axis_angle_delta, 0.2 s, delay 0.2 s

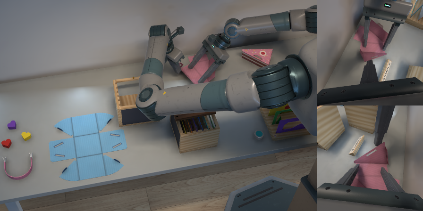R 616 169 18, -1 60 -80, 100 2 0, 83. L 626 257 72, 1 -33 -94, -94 -33 11, 0. Base. Camera -623 918 1658, 55 -25 -79, -41 -91 0

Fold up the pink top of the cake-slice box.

right position: -0.2 0.0 -0.6; rotation: -0.79 0.23 0.57 0.4
left position: 1.0 -3.7 0.7; rotation: -0.61 -0.54 -0.57 15.6
base: 0.0 0.0 0.0
